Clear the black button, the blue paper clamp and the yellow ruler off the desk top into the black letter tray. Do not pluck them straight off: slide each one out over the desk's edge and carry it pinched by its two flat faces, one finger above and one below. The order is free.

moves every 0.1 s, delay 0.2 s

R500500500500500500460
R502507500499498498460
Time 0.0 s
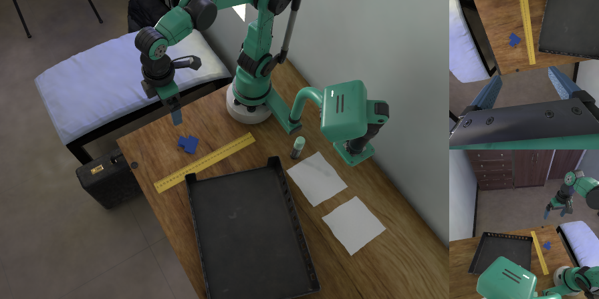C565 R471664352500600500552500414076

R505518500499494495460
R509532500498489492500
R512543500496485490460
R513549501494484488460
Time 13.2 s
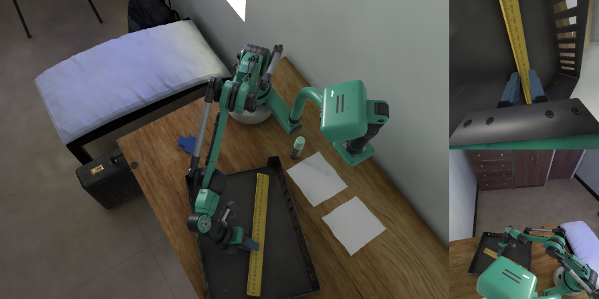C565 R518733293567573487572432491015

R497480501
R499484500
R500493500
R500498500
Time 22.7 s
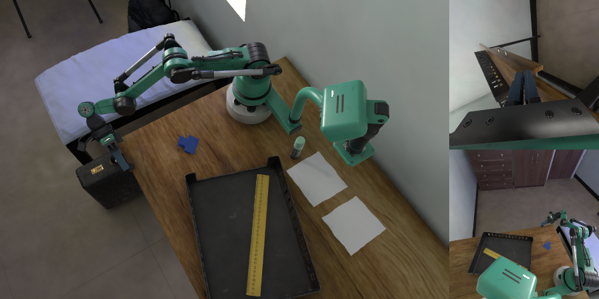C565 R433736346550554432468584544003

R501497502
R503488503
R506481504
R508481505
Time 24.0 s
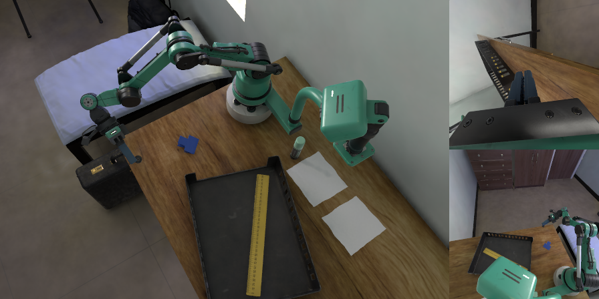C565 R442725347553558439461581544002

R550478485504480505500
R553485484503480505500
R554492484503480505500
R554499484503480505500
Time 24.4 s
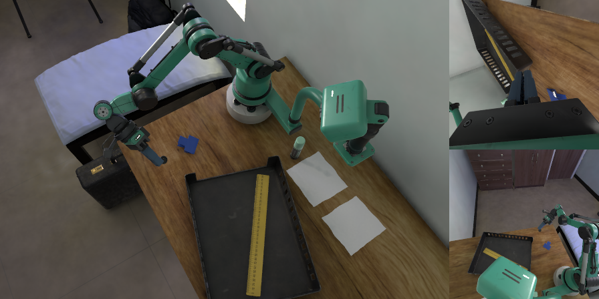C565 R463714341563566460444575535002

R553505484502481506500
R551512484502481506500
R550519484502480506500
R548526485501480506500
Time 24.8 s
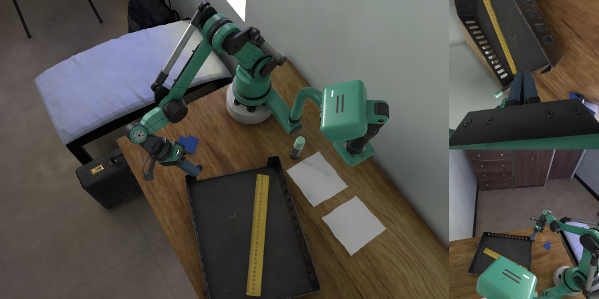C565 R486715334566573481430568519002

R543530486500482506500
R537529488500484505500
R528525490500488504500
R516519494500493503500
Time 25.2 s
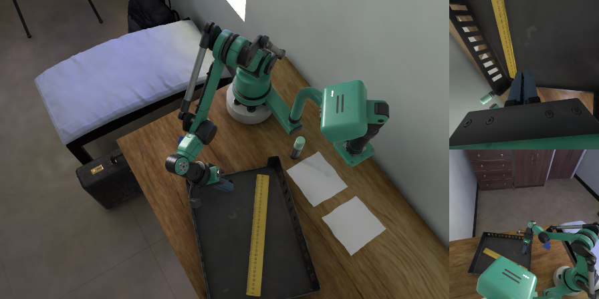C565 R506726328561579501421561499002

R507513498
R501506500
R499502500
hold
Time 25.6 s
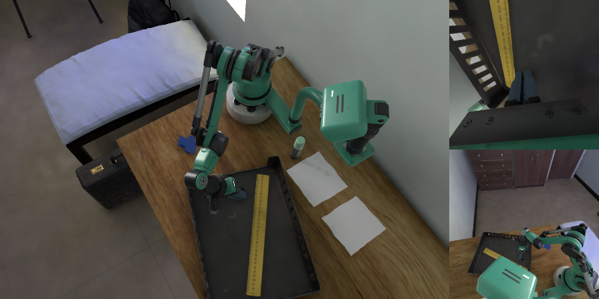C565 R513733326558581507419559491002

hold
R500500500500500500513
hold
hold
hold
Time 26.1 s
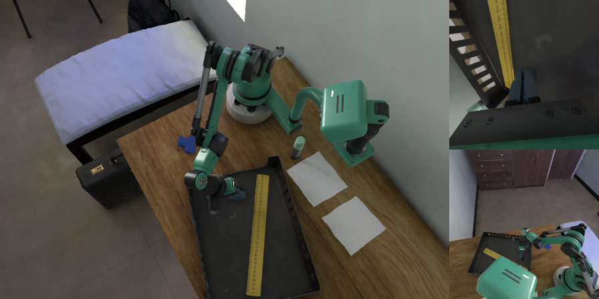C565 R512734326558581507419559491002

R499500500
R494499499
R488498499
R486494499
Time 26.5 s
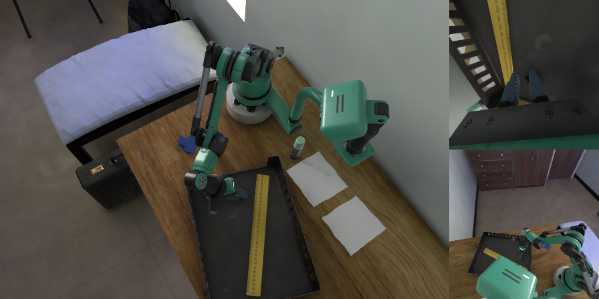C565 R512734326558581507419559491015

R487489499
R493483499
R498479500
R500486500
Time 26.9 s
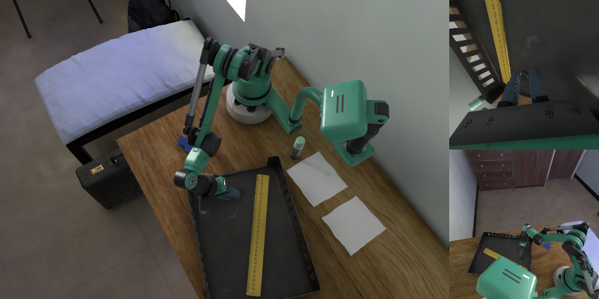C565 R506730326558581507419559491015

hold
R500499500
hold
R499499501500500500485
R494493507499502501500
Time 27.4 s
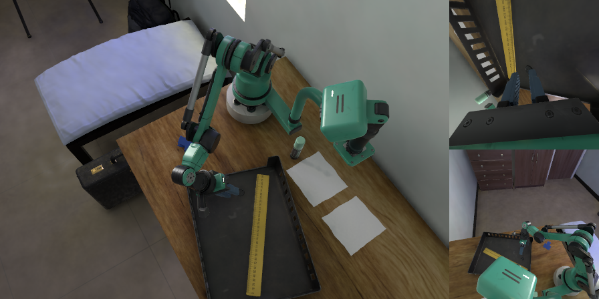C565 R506725326558581507419559491015

R488485516499504502500
R481477526500505503500
R475474533500507505500
R470479539500508505500
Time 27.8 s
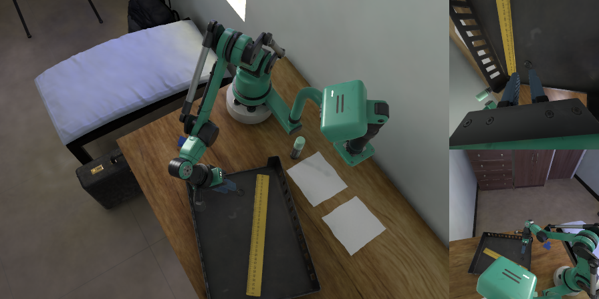C565 R504722329557582504418557493015

R468488543501508505500
R468499544501507505500
R467508544501507506500
R468517542501508506500
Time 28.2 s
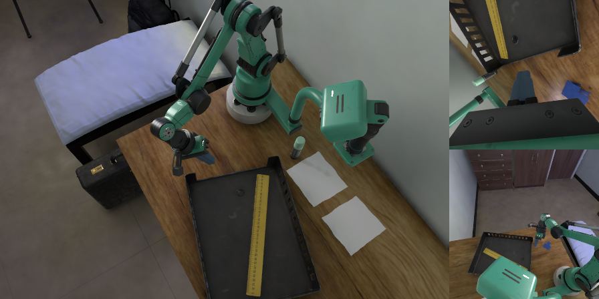C565 R491713345551586498414552503000

R471524538501508505500
R478523529501506504500
R485517519501503503500
R491510510
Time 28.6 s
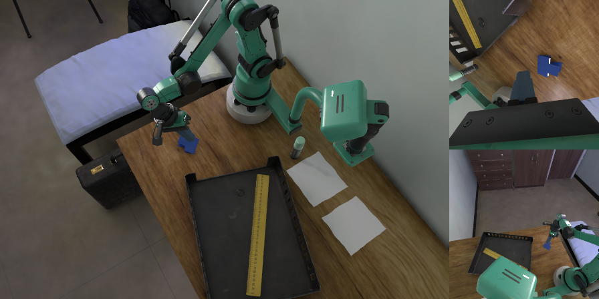C565 R477719363544589493412545513000

hold
hold
hold
R500500500500501500500
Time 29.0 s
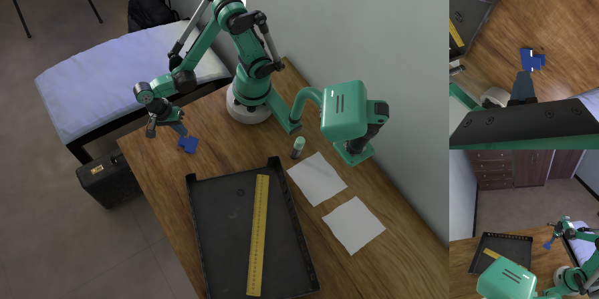C565 R473724368542591492411542516000

hold
hold
R500509499
R500518499
R500519499
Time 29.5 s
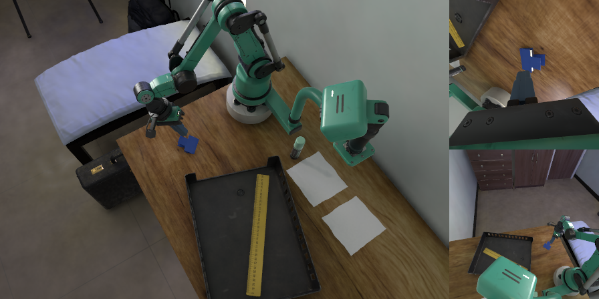C565 R473724368542591492411542517000

R500515499
R499511499
R499507499
R496504498500503500500
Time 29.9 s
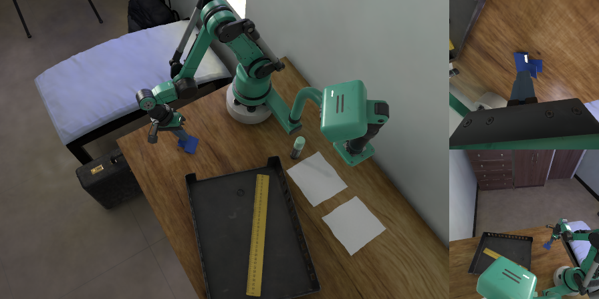C565 R473731368542591492411543517000

R492504496500507500500
R487503493500510501500
R484502491500512501500
R482502490500515500500
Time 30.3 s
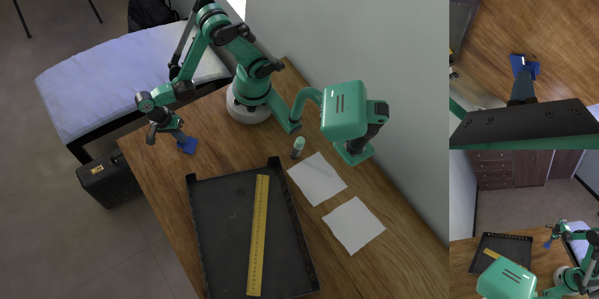C565 R472733367542590490412543521000

R479502489500518500500
R475502487500521501500
R473502486500522501500
R472502485499523501500
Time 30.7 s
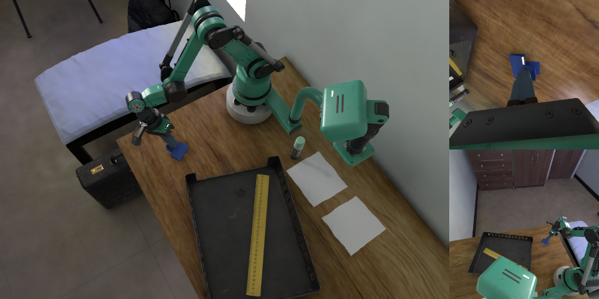C565 R464733363539590482419543540000

R473503485500523501500
R476503487500520501500
R479502488500517501500
R479502488500513500500
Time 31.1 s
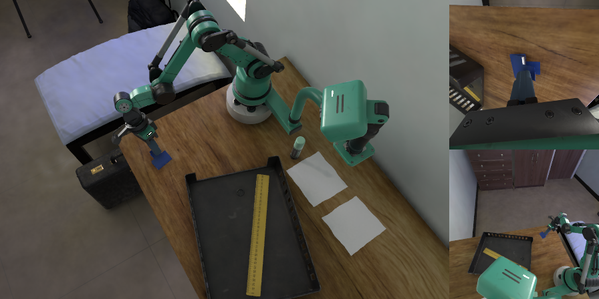C565 R453733356530591471436542564000

R479503488500509500500
R482503490
R486502492499502501500
R491502495
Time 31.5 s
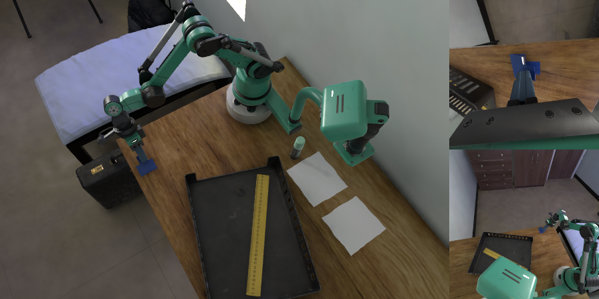C565 R444733351525591465449542575000

hold
hold
hold
hold
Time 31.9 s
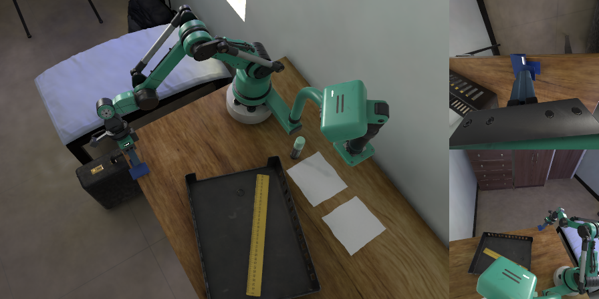C565 R441732349524590464451543576000

R497503499
R495503498
R495502498
R495502498
hold
R498502499
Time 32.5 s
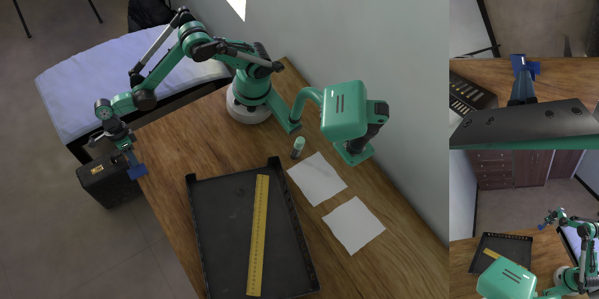C565 R439732349524590464450543576000

R499495500
R499488499
R498484498497500498500
R495483496492500495540
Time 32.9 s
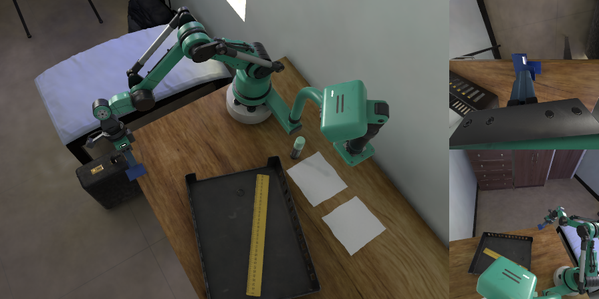C565 R438732349524590464450543576000

R490486494485500491540
R486491491480500488540
R487499491479500487540
R492506493480500487540
